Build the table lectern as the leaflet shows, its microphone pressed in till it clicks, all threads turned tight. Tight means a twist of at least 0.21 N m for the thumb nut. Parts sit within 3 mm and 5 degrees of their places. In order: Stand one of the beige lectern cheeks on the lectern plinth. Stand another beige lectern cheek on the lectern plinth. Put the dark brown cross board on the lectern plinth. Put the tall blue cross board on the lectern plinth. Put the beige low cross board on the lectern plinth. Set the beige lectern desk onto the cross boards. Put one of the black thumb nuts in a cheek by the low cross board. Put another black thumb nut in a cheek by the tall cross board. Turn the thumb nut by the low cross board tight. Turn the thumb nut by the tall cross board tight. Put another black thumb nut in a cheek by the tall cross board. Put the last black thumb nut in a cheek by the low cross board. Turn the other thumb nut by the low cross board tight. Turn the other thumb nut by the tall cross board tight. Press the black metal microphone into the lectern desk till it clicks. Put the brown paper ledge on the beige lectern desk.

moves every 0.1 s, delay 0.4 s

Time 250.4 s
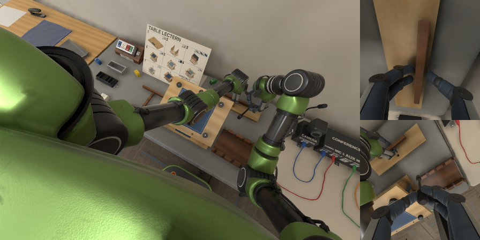C566 R577643332500600500551500414006t500489643i512510645m488513646e566645255 L590706378516597484552506585019t500519645i512482647m488482647e509624317

Lt500493497i500505498m500505498
Lt500480489i500516492m500516492
Lt500469480i500525486m500525486
R500499499 L499498499i500525487
R504497499501499499500 L499492499t500469479i500527485m500527485
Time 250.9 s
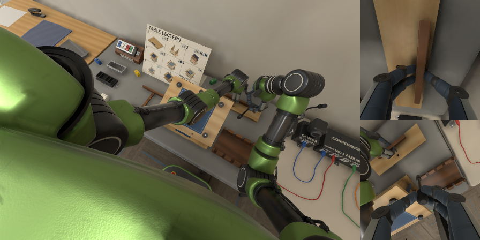C566 R577643332500600500551500414006t500489643i512510645m488513646e566645255 L590705378516597484552505585011t500514646i512486647m488486647e509624317

R511495499502497498500 L499484499i500528485m500528485
R522492499503494497500 L497472497501500500500
R531489499504491496500t500528483m500470483 L494462495
R536488499504490495500 L488452490502500499500
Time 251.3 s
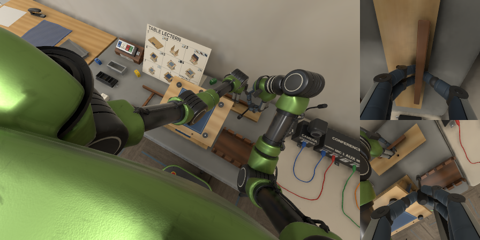C566 R577643332500600500551500414006t500489643i512510645m488513646e566645255 L590705378516597484552506585007t500511644i512487646m488487646e509625317

R536487500505490495500 L482446486503500498500
R530489500504492496500 L476443482503500498500
R521492499503494497500 L473442479503500498500
R511495499 L471444478504500498500
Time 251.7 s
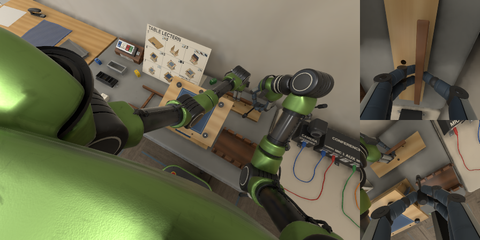C566 R584641332503600503556501417006t500489643i512510645m488513646e569644256 L589698378516597485552505585007t500511643i512487646m488487646e506628314

R504497499 L471449477504500497500
R501498499500499499500 L472457478504500497500
L474466480503500498500
L478476484502500499500
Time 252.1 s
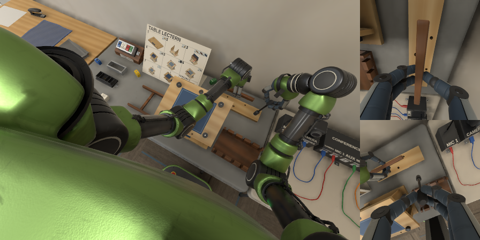C566 R596638332507599509565502424006t500489643i512510645m488513646e575642258 L581676372519598489552499585007t500511643i512487646m488487646e496639305

L482483487502500499500
L481484486503500499500
L477482483503500498500
L472479479504500498500
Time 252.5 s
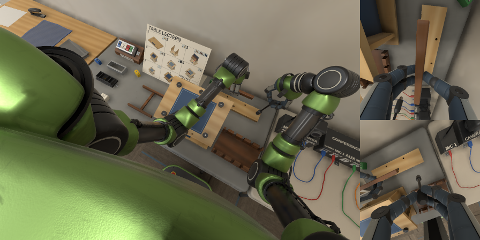C566 R597637332508599509565502424006t500489643i512510645m488513646e575642258 L572662365523597494552493585007t500511643i512487646m488487646e490644300

R498499499 L470477477504500497500t500470481i500529484m500529484
L474480479504500498500
L479484483503500498500
L480488485503500498500
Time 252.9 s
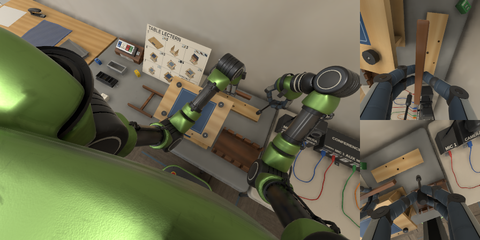C566 R597637332508599509565502424006t500489643i512510645m488513646e575642258 L565656360525597498551489585007t500511643i512487646m488487646e485647295

L477491483503500498500
L470496477504499498500
L463502472505499497500
L461509470506499497500
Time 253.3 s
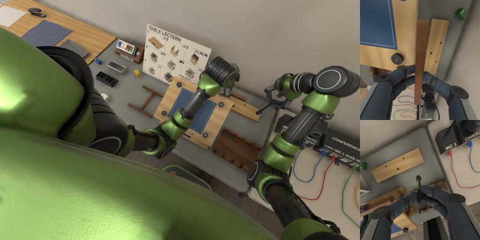C566 R597637332508599509565502424006t500489643i512510645m488513646e575642258 L556649353527596502551483585007t500511643i512487646m488487646e479650290

L464513472506500497500
L472514478504500497500
L481511485503500498500
L489507492
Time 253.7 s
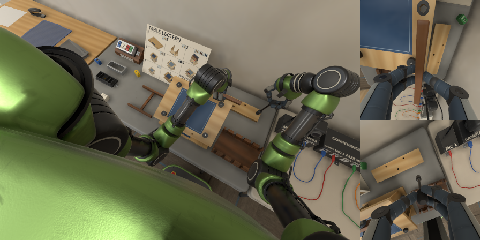C566 R596637332508599509565502424006t500489643i512510645m488513646e575642258 L546649345530595508549477584007t500511643i512487646m488487646e467653279

hold
hold
hold
hold
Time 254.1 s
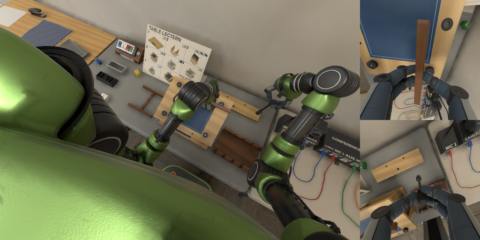C566 R597637333508599509565502424006t500489643i512510645m488513646e576642259 L537653339533593513548471583007t500511643i512487646m488487646e455654269

Rt500528484i500473485m500470482 B497502500
B487506500
B474513500
B461519500
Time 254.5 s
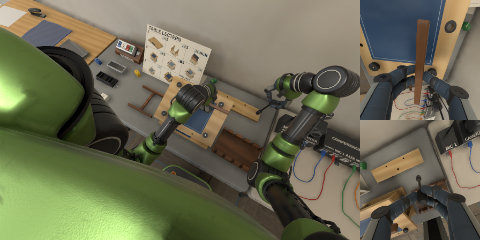C566 R597637333508599509565502424006t500489643i512510645m488513646e575642258 L536654338533593513548471583007t500511643i512487646m488487646e455653268

B452524500
Lt500471482i500529483m500529483 B448526500
B449526500
B454523500
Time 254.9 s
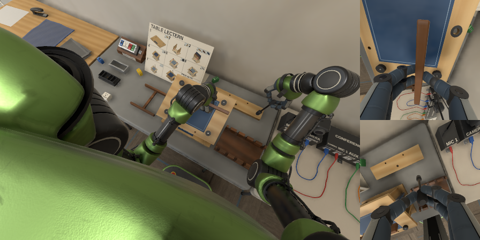C566 R595638332508599509565502424006t500488643i512510645m488513645e573642257 L535654337533594513549472583007t500511643i512487646m488487646e452653267

B462519500
B474513500
B488506500
hold
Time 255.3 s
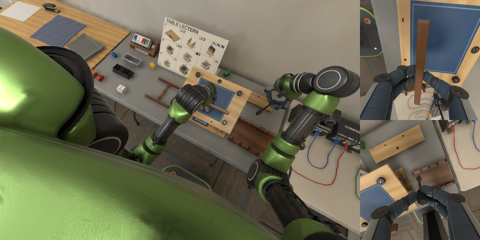C565 R597637333509599509565502424006t500488643i512510645m488513645e577642259 L537653339534593513548471583007t500512643i512488646m488487646e456654270

hold
hold
hold
hold
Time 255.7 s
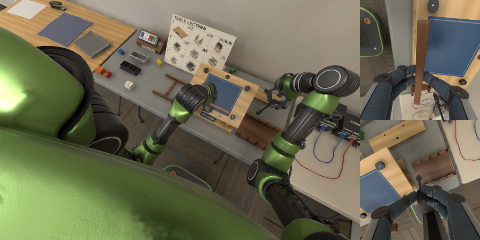C565 R597637333509599510565502424006t500488643i512510645m488513645e577642260 L537653339534593513548471583007t500512643i512488646m488487646e457654270

hold
hold
hold
hold
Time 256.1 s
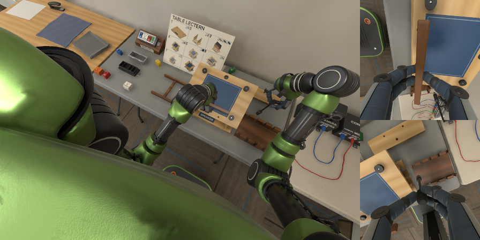C566 R596637332508599509565502424006t500488643i512510645m488513645e575642258 L536654338533593513548471583007t500512643i512488646m488487646e454653268

hold
hold
hold
R495495503501499500500 L499505500
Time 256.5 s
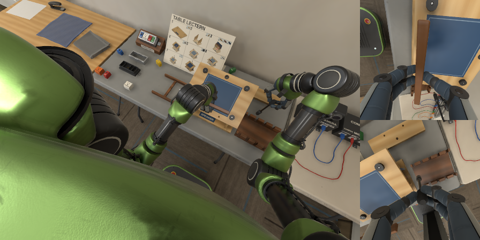C566 R597637333508599509565502424006t500488643i512510645m488513645e575642258 L536654338533593513548471583007t500512643i512488646m488487646e455653269

R491491508501498499500 L499513501
R483484516502496498500 L499524503
R477479521503495498500 L499532504
R471476526504494497500 L499537504
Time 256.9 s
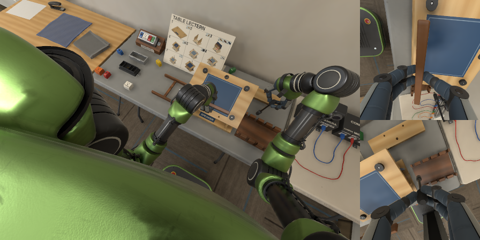C566 R596637333508599509566502425006t500488643i512510645m488513645e575642259 L536654338533593513548471583007t500512643i512488646m488487646e455653269

R469476528504493497500 L499538504
R472480526503493497500 L500531504500500499500
R477485521503494498500 L501523503
R481490517503496498500 L501512502
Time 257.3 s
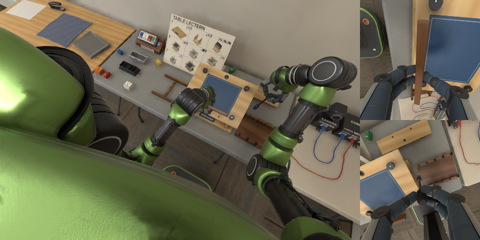C566 R590631340510599513570502428006t500488643i512510645m488513645e574639265 L536664340533594513549472583007t500512643i512488646m488487646e451653265

R482492516503496498500
R479492519503495498500
R476490523503494498500
R476491522503495498500 Lt500471483i500529483m500529483
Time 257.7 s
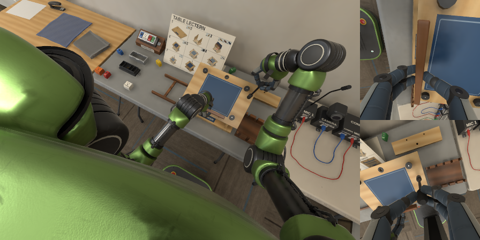C566 R581625348512598517575502434006t500488643i512510645m488513645e571635271 L537673341534593512548471583007t500512643i512488646m488487646e449653263

R479492519503495498500t500527485i500473484
R481493517503496498500
R481494517502496498500
R478496520503495497500
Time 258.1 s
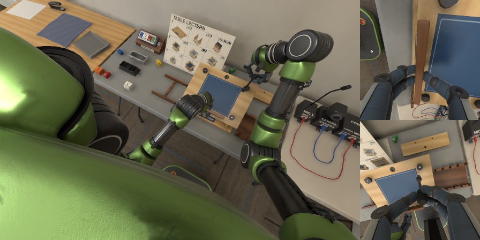C566 R573623356513597521579502438006t500488643i512510645m488513645e567632276 L537674341534593513548471583007t500512643i512488646m488487646e449653263

R475498523503494497500
R477500521503495497500
R481501517502496498500
R483504516502496498500
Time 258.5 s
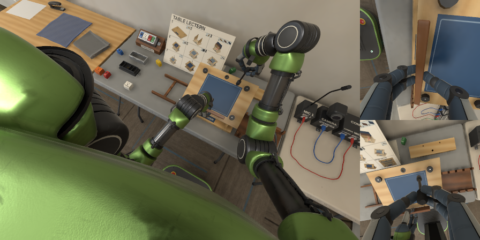C566 R567621363515596524582502443006t500488643i512510645m488513645e564629280 L537674341534593513548471583007t500512643i512488646m488488646e449653263

R484507517503496498500
R487510516503496498500
R492511512
R496508506
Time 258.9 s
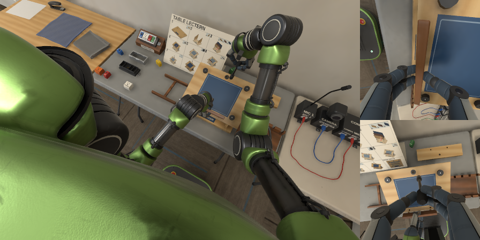C566 R560621370516595527585500447006t500488643i512510645m488513645e560627282 L537674341534593513548471583007t500512643i512488646m488488646e450653263

hold
hold
hold
hold
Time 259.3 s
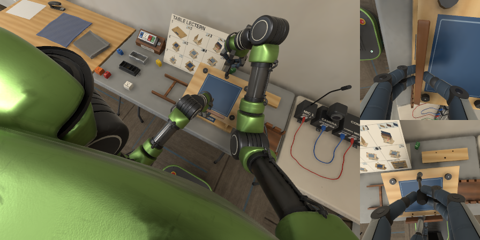C566 R556625375517594530587500450006t500488643i512510645m488513645e558627282 L537674341534593513548471583007t500512643i512488646m488488646e449653263

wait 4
L501501499500500501500
L501503500499500502500
L502504501498501502500
L502505502497501502500
L503505502
L502505501498500501500
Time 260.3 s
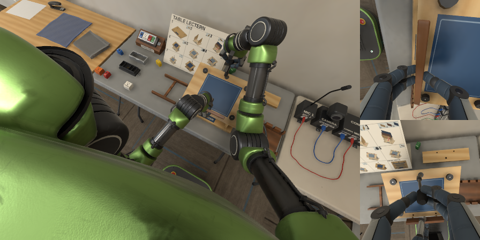C566 R556626375517594530587500450006t500488643i512510645m488513645e558627282 L537674341533593513548472583007t500512643i512488646m488488646e450653263

L502505500499500501500
R500498498 L501505501t500472484i500530482
L501505501
L501505501
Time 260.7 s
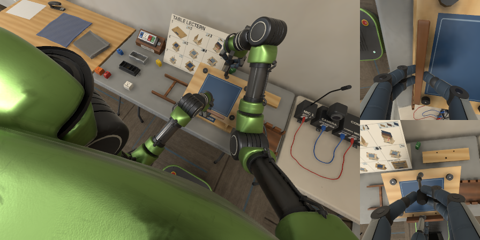C566 R556626375517594530587500450006t500488643i512510645m488513645e558627282 L537676342532594510550475583007t500512644i512488646m488488646e451653265

L501505501
L501504500
hold
hold
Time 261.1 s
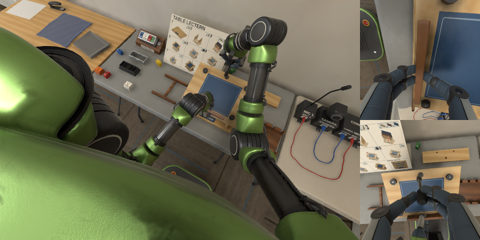C566 R556625375517594530587500450006t500488643i512510645m488513645e558627282 L538678343531595509550476583007t500512644i512488646m488488646e452653265

hold
L500499499
hold
hold
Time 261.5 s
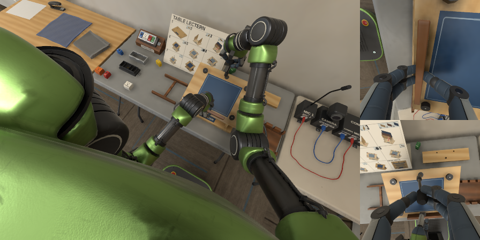C566 R556625375517594530587500450006t500488643i512510645m488513645e558627283 L538679343531595509550476583007t500512644i512488646m488488645e452653266

hold
L500500499t500475487i500526486m500526486
R501501499499500499500 Lt500489495i500512495m500511495
R501503501499500498500 Lt500501500i500499500m500499500
R501505502499501497500 Lt500502500i500498500m500498500
R501505502499501497500 Lt500502500i500497500m500497500
R501505502499501497500 Lt500503500i500497500m500497500
R501505502499501497500 Lt500510500i500490500m500491500
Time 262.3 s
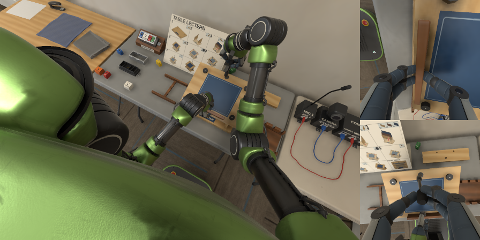C566 R556626375517594529587499450006t500488643i512510645m488513645e558627283 L538679343531595509550476583008t500513644i512487646m488487646e452653266

R501505501 Lt500510501
R502505501
R502506501 L500500499t500504501m500496500
R502506501 L500501499t500503501i500499501m500498501
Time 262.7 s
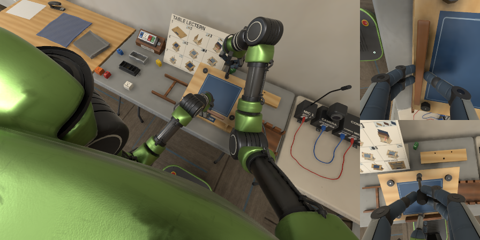C566 R556628376521594528586496450006t500488643i512510645m488513645e557627283 L538679343531595509550476583016t500516644i512484646m488484646e452653265

R501505501 Lt500503501
R501505500 Lt500504501
R501503500
hold
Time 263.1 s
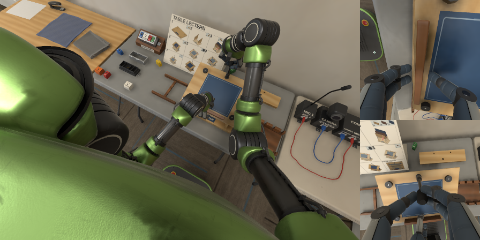C566 R557630377523594527586494449006t500488643i512510645m488513645e557627283 L538679343531595509550476583031t500524645i512475646m488476646e452653265

Lt500504502
L501501500t500505502
hold
L501502500t500505501
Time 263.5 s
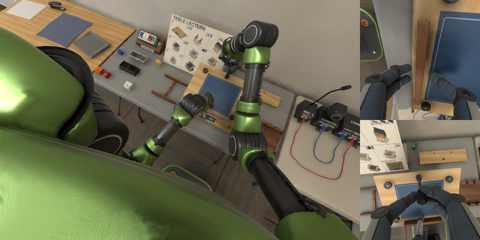C566 R557632378523593527586494449006t500488643i512510645m488513645e557627283 L538679343531595509550476583033t500525645i512475647m488475647e452653266

R501503500 L501504501
R502506501 L502506501t500506501
R502509502
R503512503 L501506501
R503513503 Lt500507502
Rt500531480i500475487m500474487
hold
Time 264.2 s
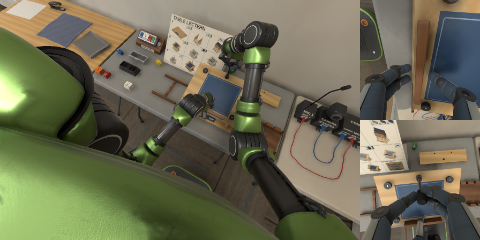C565 R558632379523593528586494449006t500488643i512510645m488513645e558628283 L538679344531595510550475583032t500525645i512475647m488475647e453653266

hold
R502507501
R502503499
R501499498 Lt500507502
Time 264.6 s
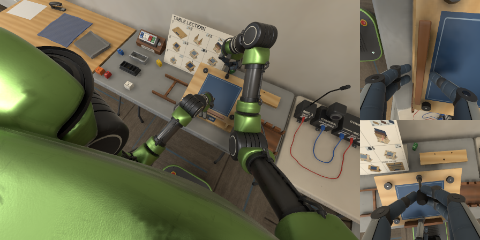C565 R558632380523593529586495449005t500489643i512510645m488513645e558628284 L539679345532594510550475583033t500526645i512475647m488475647e453653267

R501496497
R500496497
hold
Lt500511503
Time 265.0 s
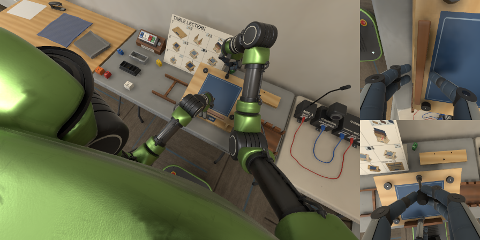C565 R558632379523593528586494449006t500489643i512510645m488513645e558627283 L539679344532594510550475583032t500524645i512475647m488475647e453653266

hold
L501506500t500512503
R500499499
Lt500513503
hold
Lt500513503
R501500499 Lt500514503
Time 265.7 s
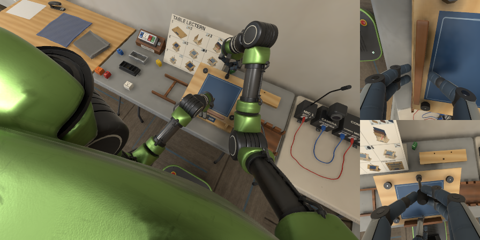C566 R557632378523593527586494449006t500489643i512510645m488513646e557627283 L538679344532594510550475583031t500524645i512475647m488475647e452653265

Lt500514502
hold
Lt500514502
Rt500529482i500476487
Rt500515493i500488495m500487495 Lt500514503
Rt500499500i500500501m500500501
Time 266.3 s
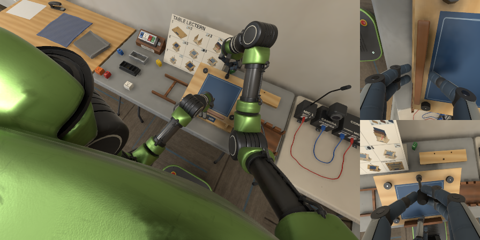C565 R558632379523593528586494449006t500489643i512510645m488513646e558627283 L538679344532594510550475583033t500525645i512475647m488475647e452653266

Rt500499500i500501500m500501500 Lt500515503
Rt500498500i500503500m500503500
Rt500498499i500504499m500504499
Rt500493501i500509500m500506500
R500500500t500491501i500510500m500506500
Rt500493502i500508501 Lt500515503
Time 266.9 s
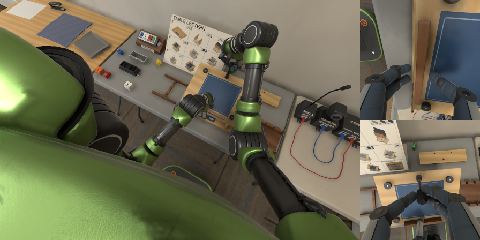C565 R558632378523593528586494449011t500486643i512512646m488516646e558627283 L538679344531594510550475583033t500525645i512475647m488475647e452653266

Ri500503501
Lt500516503
R500495499 L501502502
R499487496 L499496501
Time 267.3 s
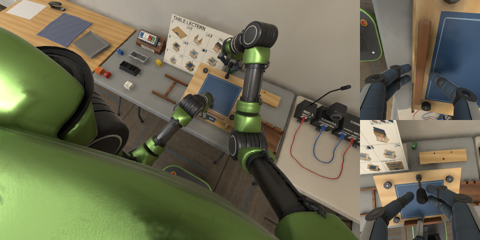C565 R557632378523593527586494449027t500478644i512522646m488522646e558627283 L538679344531594510550475583033t500526645i512475647m488475647e452653266

R497477492 L495486501t500514502
R496468487500501500500 L490474500
R501467480500503500500 L481463503500497500500t500495499
R510472473500506500500 L472459509500493500500t500488498
R524483465500510500500 L464460518500489500500t500488498
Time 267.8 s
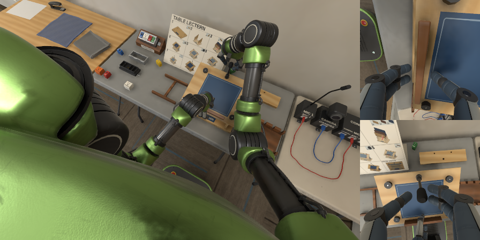C566 R557629378522593527586494449029t500476645i512523647m488522646e557627284 L538678344531595510550475583043t500535648i512475647m488475647e452653266

R536492460500513500500 L460464526500487500500t500492499
R545498457500515500500 L457468530500486501500t500496499
R547500455500515500500 L457469532500485501500
R544500457500514500500 L459471530500485501500
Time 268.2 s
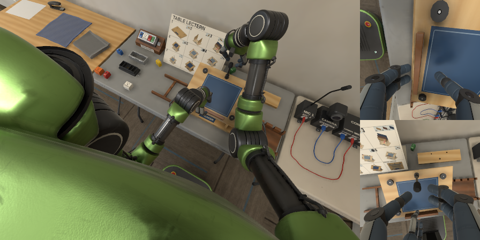C566 R558619370524593527584494445029t500476645i512523647m488522646e558627283 L531666346531595511546476586040t500532647i512475647m488475647e454653265

R539499461499513500500 L464475526500487501500
R531499469499511499500 L471480520500490501500
R523500477499508499500 L479485514500493500500
R514500486499505500500 L487491508500495500500
